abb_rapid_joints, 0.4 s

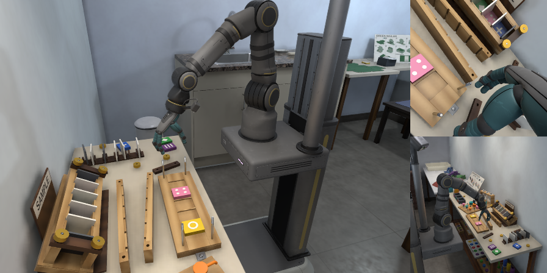R joints -28 1 -18 128 -2 30 8, 404 75 127, -28 1 -96, 96 6 -28, 65, tips 12 0 105, 20 78 106, 5 78 105. Torso joints 507. Base. Camera 532 837 540, -27 -86 -44, -96 29 1
MoveAbsJ [-27.9,1.4,-17.7,128.3,-1.6,29.5,8.3], vmax, fine, tool0;
g_MoveTo 65.2;
Set_thumb [12.5,0.4,104.6];
Set_index [20.1,78.2,105.6];
Set_middle [5.5,78.2,105.1];
Set_torso [506.7];
Set_base [0.0,0.0,0.0];

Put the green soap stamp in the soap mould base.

MoveAbsJ [-13.8,3.1,-27.1,127.3,19.7,34.1,-35.6], vmax, fine, tool0;
Set_thumb [12.6,0.3,104.6];
Set_index [20.0,78.4,105.6];
Set_middle [5.4,78.8,105.9];
